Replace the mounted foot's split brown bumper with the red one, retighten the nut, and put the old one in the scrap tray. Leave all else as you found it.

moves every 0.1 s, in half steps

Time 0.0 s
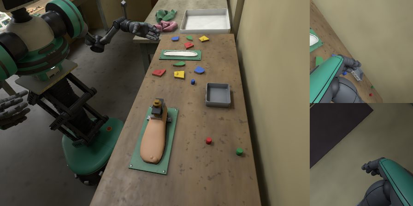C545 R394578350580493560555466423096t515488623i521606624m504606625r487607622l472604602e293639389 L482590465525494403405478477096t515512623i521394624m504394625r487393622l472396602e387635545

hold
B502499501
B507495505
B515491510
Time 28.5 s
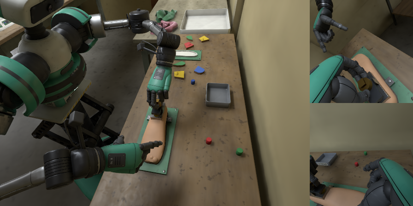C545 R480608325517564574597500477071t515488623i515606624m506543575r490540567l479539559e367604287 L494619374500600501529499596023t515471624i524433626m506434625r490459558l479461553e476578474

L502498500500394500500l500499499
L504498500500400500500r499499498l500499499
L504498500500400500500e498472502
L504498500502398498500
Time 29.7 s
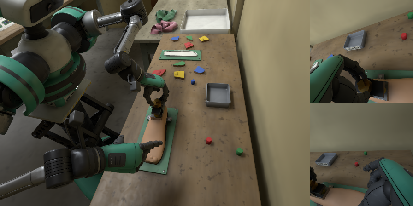C545 R480608325517565574597500477071t515488623i515606624m506543575r490540567l479539559e367604287 L494618374500600499413499451023t513474624i524436625m506435625r490457556l478458551e474559446

L498500498504380502500t503486497i499505499m500504499e473504408
L498500498502418502500t501495499i500502500m500502500
L498502498502468502500t500501500i500501500m500501500
L498500500500536502500t501502500i500500499m500500499e501476518
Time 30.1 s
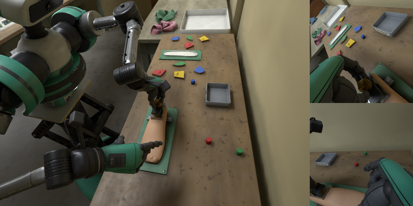C545 R480608325517565574597500477071t515488623i515606624m506543575r490540567l479539559e367603287 L494618374501600499455500411025t512474624i524434625m506434625r490457556l478458551e470560434

L500500500498592500500t501502500i500498500m500499500e506448554
L500498502498620500500t501503500i500498500m500498500
L500494502498626500500t500506500i500494500m500494500r500501502l500501501
L500498502498626500500t501506500i499493500m500493500l501502503
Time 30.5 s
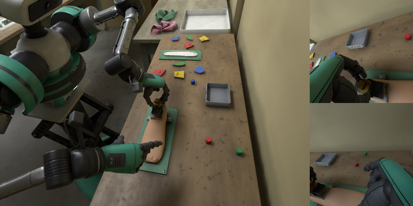C545 R480608325517564574597500477071t515488623i515606624m506543575r490540567l479539559e367603287 L494618374500600500406500465032t513478624i524431625m506431625r490458556l478458551e472552449

L502496502498624498500t501504500r500501505l501502505
L502498502498624498500t501501500l501501503e505510614
L500498502498624500500r500501507l501502503
L500496502498616500500t501500500r500501505l501502503
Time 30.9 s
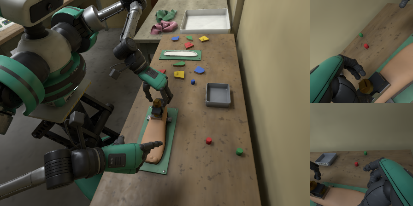C545 R480609325517564574597500477071t515488623i515606624m506543575r490540567l479539559e367604287 L494618374500600501414499551041t514481624i523426625m506425625r490459562l479461556e473554471

L502496500496604500500r500501503e495528563
L502500500496596500500r500500502
L502500500496594502500l500499501
L502498500498592502500
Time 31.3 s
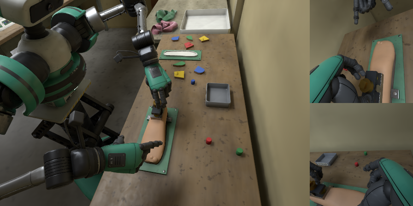C545 R480608325517564574597500477071t515488623i515606624m506543575r490540567l479539559e367604287 L493618374501600500468500595041t515481624i523426625m506425625r490460566l479462558e473561480

L504498500498596502500l500499501e515584481
L502500502498602500500e517600457
L500504502496610500500t500496500i500504500m500504500
L500502502496620500500m500505500
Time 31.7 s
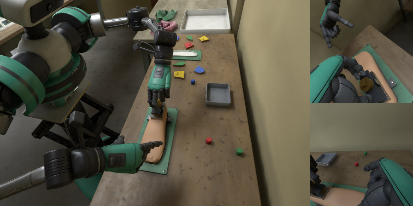C545 R480608325517565574597500477071t515488623i515606624m506543575r490540567l479539559e367604287 L494618375501600500537500593039t515481624i523427625m506426625r490460566l479461559e476578473

L500502500498626500500t500496500i500504500m500505500
L498504498498628500500t500496500i500504500m500505500e498492368
L498504498498610498500i501500500m501500500
L500502500498564498500t500497500i500498500m500499500
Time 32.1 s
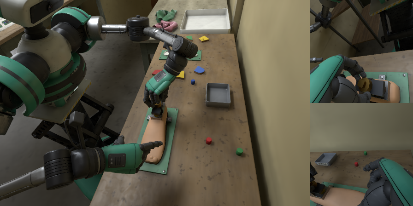C545 R480608325517564574597500477071t515488623i515606624m506543575r490540567l479539559e367604287 L494619374500600499594501533030t515476624i524431625m506431625r490460566l479461559e476578449

Lt500497500
Lt500496500i500499500
L500498502502480500500t500496500
L500498500504434500500t500500499m500501500
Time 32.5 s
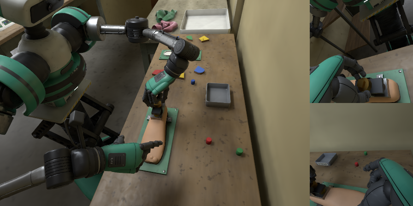C545 R480608325517565574597500477071t515488623i515606624m506543575r490540567l479539559e367604287 L494619375500600499596500528029t515473624i524428625m506430625r490460566l479461559e476578447

L500496500504394500500t501495499i500503500m500504499r500500499e508508614
L500496502502378500500t501489497i499506499m500506498r500500497l500500498
L498496502500376502500t501484496i499508498m500508497l501500497e493488619
L498498500500382502500t501487496i499508498r500500497
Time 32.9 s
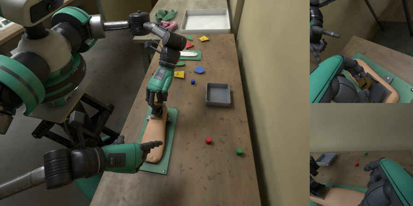C545 R480608325517565574597500477071t515488623i515606624m506543575r490540567l479539559e367604287 L494619375501600501548499588023t514469623i524430625m506433624r490460564l479461557e476579470

L498498498500388502500t503487496i499508498m500507498r500500497l501499497
L500498498500394500500r500500497
L500500498500400500500t503486496r500500497l500500498
L500500498500400500500m500505499r500500497l500500498
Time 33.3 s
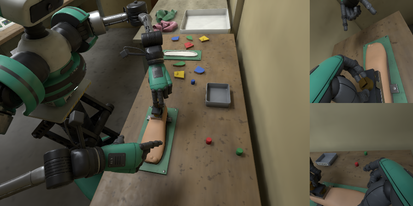C545 R480608325517564574597500477071t515488623i515606624m506543575r490540567l479539559e367604287 L494618375500600500475500597022t515470623i524431625m506435624r490460560l479460554e474571481

L500500496500398500500
L502500496500394500500i499506499m500504499r500499497l500499498
L502502496502386500500
L502502496502378500500
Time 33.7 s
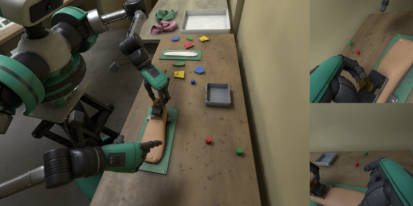C545 R480608325517565574597500477071t515488623i515606624m506543575r490540567l479539559e367604287 L493618375499600499416500555022t514471624i524432625m506435624r490459557l479460552e475566474

L504502496502374500500m500503499r499499499l500499499
L504502496504374502500e501496382
L502504496504374502500t506483495i499504499r499498499e489474380
L500506494506374502500i499503499e471440376
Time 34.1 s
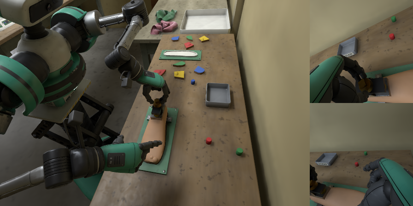C545 R480608325518565574597500477071t515488623i515606624m506543575r490540567l479539559e367604287 L493618374499600498404499471022t512471624i524433625m506435624r490458556l478459551e475563452

L502504494506374502500t508483495e463450386
L502502496504382502500t506488497i500503499m500503499
L502502498502418502500t502496500i500502500m500502500
L504504500502466502500t500502500i500501500m500501500r500501500
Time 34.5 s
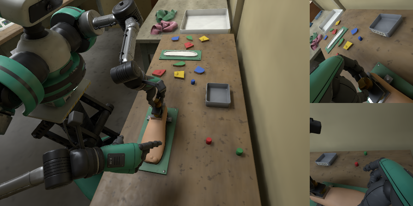C545 R480608325517565574597500477071t515488623i515606624m506543575r490540567l479539559e367604287 L493618374501600499452499412023t512470623i524431625m506433625r490457556l478459551e470559434

L504502500500534500500t500502500i499500500m500500499e503486516
L502500500500590500500t501502500i500498500m500499500e506452554
L500498502500620500500t501502500i500497500m500498500
L500496504500626500500t500506500i500494500m500495500r500500501l500501501
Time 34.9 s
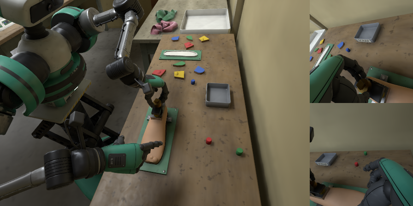C545 R480608325517564574597500477071t515488623i515606624m506543575r490540567l479539559e367604287 L494618374500600500416500445029t512475624i523430625m506432625r490458556l478459551e471553443

L500496504498626500500t502507500m500494500r500502503
L502496502498626500500t503507500i500497500r500501506l501502505
L502496502498626500500t502503500r500501504l501501504e505512616
L500496502498624500500t501500500
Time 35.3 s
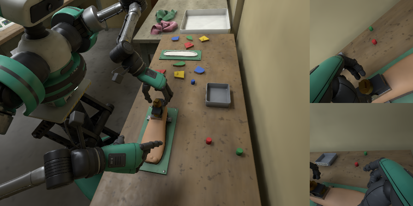C545 R480608325517564574597500477071t515488623i515606624m506543575r490540567l479539559e367604287 L494618374500600500405499531042t515482624i523426625m506426625r490459561l479461555e474553466

L500498502496614500500r500500502l500499503e494526585
L502500502496604500500
L504498500496596500500r500500502l500500502
L502500500498594500500r500500502l500500501
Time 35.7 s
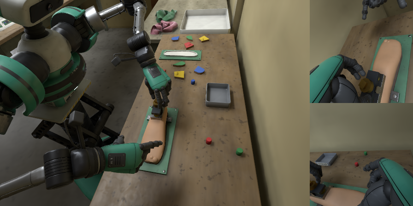C545 R480608325517564574597500477071t515488623i515606624m506543575r490540567l479539559e367604287 L494617374501600500453500588041t515481624i523426625m506426625r490460563l478460558e473559479

L502498500498592502500r500500502
L502498500498596502500r500500502l501500501e515582481
L502500502496602500500e515598461
L500504502496612500500t500496500i500503500m500504500l501501501
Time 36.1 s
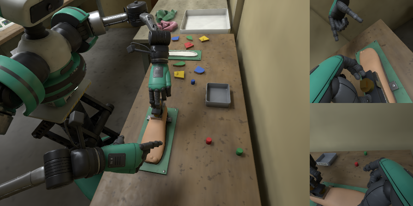C545 R480608325517565574597500477071t515488623i515606624m506543575r490540567l479539559e367604287 L494618374500600500518500598041t515481624i523426625m506426625r490460566l479460559e475574476

L500502502496620500500
L498502498498626500500t500496500i500504500m500504500
L498504498498626498500t500497500i500503500m500504500e498494370
L498504498498608498500t500497500i500499500m500504500
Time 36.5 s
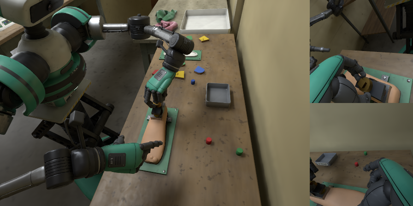C545 R480608325517565574597500477071t515488623i515606624m506543575r490540567l479539559e367603287 L494619374500600499586501550032t515477624i523429625m506430625r490460566l479461559e476579455

L500502500500562498500t500497500m500505500
L500500502502522498500t500497500m500505500
Lt500497500m501500500
L502500504502500500500t500500501i500499501
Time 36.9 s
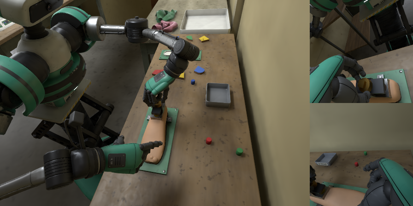C545 R480608325517565574597500477071t515488623i515606624m506543575r490540567l479539559e367603287 L494619374500600499597500524029t515474624i523427625m506433626r490460566l479461559e475578446

Lt501496499i500502500m500504498
L500500500t501490497i500505499m500508497r500500497l500500498
L500498500500484500500t502484495i499508498m499510496
L500498502502442500500t501486496r500500497l501500497e511506565
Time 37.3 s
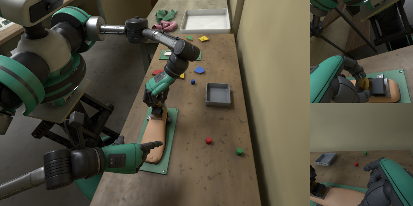C545 R480608325517564574597500477071t515488623i515606624m506543575r490540567l479539559e367603287 L494619374500600500596500528025t515472624i523431624m506433625r490460564l479461558e475578447

L500496502502406500500t501486496m499510497r500500497
L500496502502388500500m500510497l501499498
L500496502502386500500i500505499r500500497l500500498e494494613
L500496500500386500500l500500498
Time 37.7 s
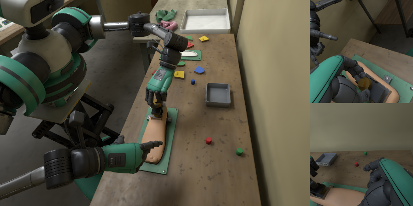C545 R480608325517564574597500477071t515488623i515606624m506543575r490540567l479539559e367604287 L494619374500600501554499584024t516471623i523431624m506433625r490460561l479460555e476579468

L500496500500388500500t500487497r500499497l500500498
L500498500500392502500
L502498498500398500500r500499498l500499498e491452535
L502500498500400500500t500485496i499506499m500510497r500499498e495462514
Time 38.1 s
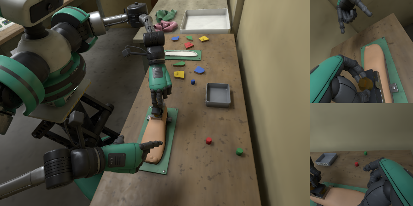C545 R480608325517564574597500477071t515488623i515606624m506543575r490540567l479539559e367604287 L494618374500600500482500598023t516472624i524432624m506435625r490459558l479460553e474572480

L502500500500400500500e501484492
L502500500500396502500
L502500498502390502500i499504499r499499499l500499499
L502500498502386500500
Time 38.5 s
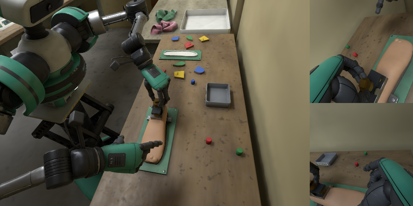C545 R480608325517565574597500477071t515488623i515606624m506543575r490540567l479539559e367604287 L493618374499600499422500562023t515473624i523433624m507436625r490458556l478459552e475569476

L502500498502386500500t500484496m499507498
L504498498502412500500t500493498i500501500m500503499
L504496498502452500500t501500500i500499500m500499500r501501500l500501501
L504496500502512500500t502500500i500498500e498492506
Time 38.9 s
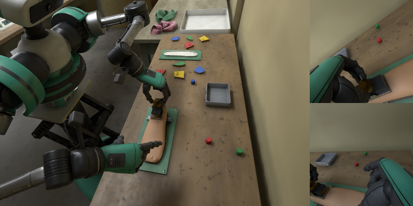C545 R480608325517564574597500477071t515488623i515606624m506543575r490540567l479539559e367604287 L494618374501600499400501507026t513476625i523434624m506436625r490458556l478459551e476567462

L502496500502570500500t503499500i500497500m500498500
L502498502500604500500t502499499i500497500m500497500
L500500504500614500500t501501499i500496500m500495500e488518583
L500500502500612500500t500506500i500494501m500491500r500501504l501501503
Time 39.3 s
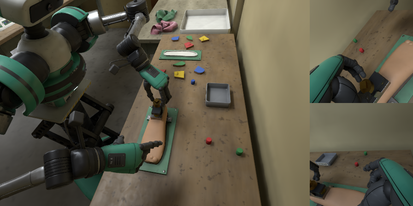C545 R480608325517564574597500477071t515488623i515606624m506543575r490540567l479539559e367604287 L494617374500600500422500563031t516477624i523430624m506432625r491459556l478459552e475569475

L502500500498608500500m500493500
L500500500498604502500t500503500i501498501r500501507
L500498502498602500500l500500502
L500498500496604500500r499500504e506532477
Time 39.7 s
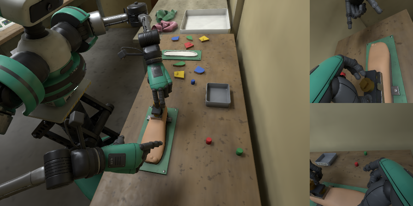C545 R480608325517564574597500477071t515488623i515606624m506543575r490540567l479539559e367603287 L494617374501600501484499599041t515482624i524425626m506425625r491460563l478460555e474574480

L500500500496608502500l500500502
L500502498496614500500t500496500i500504500m500503500r500500502l501501504
L498502498496616500500t499495500i500506500m500505500
L498504500498616500500i500506500m500505500e506502393
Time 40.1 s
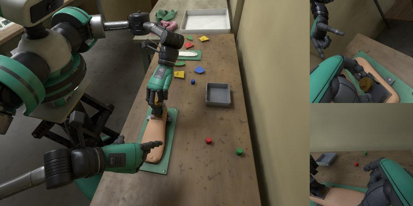C545 R480608325517565574597500477071t515488623i515606624m506543575r490540567l479539559e367604287 L494618374500600499558500581035t515478624i524429626m506428625r490460566l479461559e476581467

L498504500498616498500t500496500i500501500m500505500
L500504500498606498500t500496500m500505500
L498502500500568500500m500499500
L500500502502528500500t500496500m500499500
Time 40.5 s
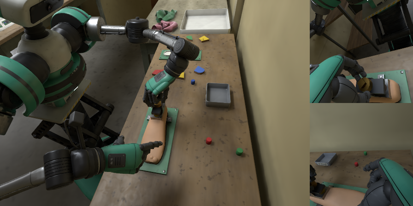C545 R480608324517564574597500477071t515488623i515606624m506543575r490540567l479539559e367604287 L494619374499600499597501526028t515474624i524430626m506432625r490460566l479461560e475579446

Lt500496500
L500500502500488498500t500499500i499502500m500502500
L500498500502452500500t501496499i499505499m500505499r500499499l500499499e506506556
L500496502502416500500t501491498i499507499m500507498r500500497l500500497
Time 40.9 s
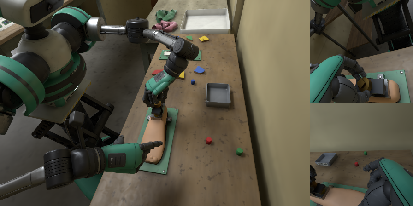C545 R480608325517564574597500477071t515488623i515606624m506543575r490540567l479539559e367604287 L494619374500600500593500536026t515472624i524431626m506431626r490460566l479461559e476579449

L500496502502398502500t501488496i499507498m500507497l501500497e506506610
L500496502500394502500t502487496i499507498r500500497l501500497
L500494502500394500500t503486496i499508498m500507498r500500497l501499497
L500494500502394500500r500500497e488478587
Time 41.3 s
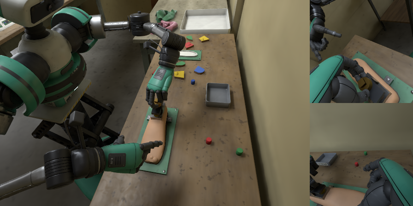C545 R480608325517564574597500477071t515488623i515606624m506543575r490540567l479539559e367604287 L494619374500600500546500589023t515470624i524431625m506433625r491460562l480461556e476580470

L502494500500394500500r500500497l500500498
L502494500500402500500r500500497l500500498
L500490498498438500500
L500486498
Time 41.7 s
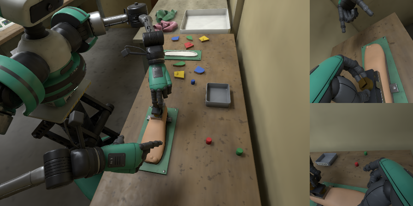C545 R480608325517564574597500477071t515488623i515606624m506543575r490540567l479539559e367604287 L494618374500600500486500599023t516471624i524432625m507434625r491460558l479460553e474574480

Lt501483495i499510498m499506498r499499498l500499499
Lt501487496i499508498m500505498
Lt500491497i500504499m500505498l500499499
Lt500493499i500502500m500504499r500498499l500499499
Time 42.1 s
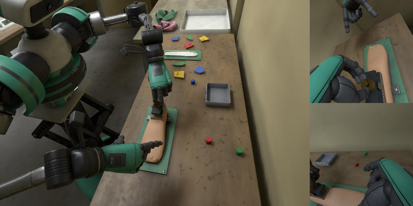C545 R480608325517564574597500477071t515488623i515606624m506543575r490540567l479539559e367604287 L494616374500600499484501599013t516466623i523437624m506437624r490459557l479459552e474573481

Lt500495499m500503499r500499500
Lt500498500i500501500m500501500
Lt500500499i500499500m500499500r500501500l500501501
Lt500501500i500498500m500498500r500501500
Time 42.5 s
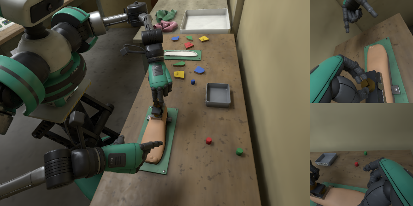C545 R480608325517565574597500477071t515488623i515606624m506543575r490540567l479539559e367604287 L494616374500600499484501599014t516466623i523437625m506437624r490459557l478459551e474573481

Lt500502500i500497500m500497500
Lt500502500i500496500m500497500
Lt500507500i500493500m500494500r500500501l501500501
Lt500513500i500492500m500492500r500502503
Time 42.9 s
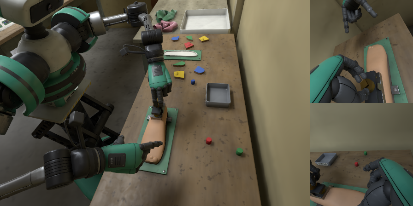C545 R480608325517564574597500477071t515488623i515606624m506543575r490540567l479539559e367604287 L494616374500600499484501599022t515469623i523433625m506433624r490460557l478460552e474573480

Lt500513501i500493501m500493501r500500506l501501505
Lt500507501r500500504
Lr500500503l500501503
L500498500m500499500r500500502l500500502
L500500500500502500500r500500502l500500502
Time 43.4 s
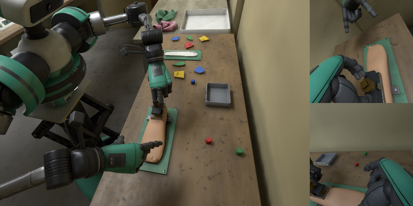C545 R480608325517564574597500477071t515488623i515606624m506543575r490540567l479539559e367604287 L494617374500600499484501599040t515481624i523426625m506426625r490460563l479461557e474573480

L498504498500514500500r500500502
L496510498500530500500r500500502l500500502
L496512498498538500500e503514488
L498510500498538500500t500497500i500503500m500503500
